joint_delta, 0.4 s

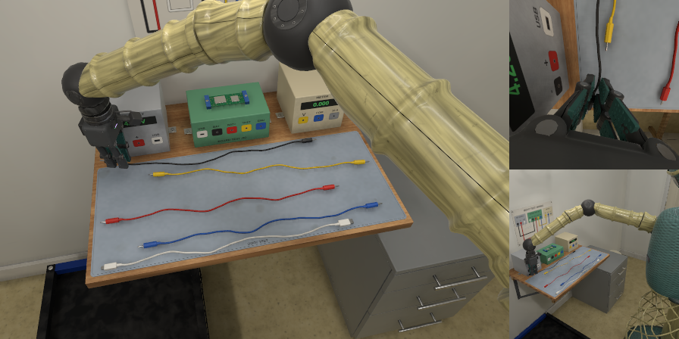R joints 105 14 38 59 -52 -60 -11, 977 -163 59, 4 -5 -100, -63 77 -7, 10. Torso joints 678. Camera 289 66 755, 46 -48 -75, -71 -70 1

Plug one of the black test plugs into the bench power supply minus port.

R536487452545563516791490
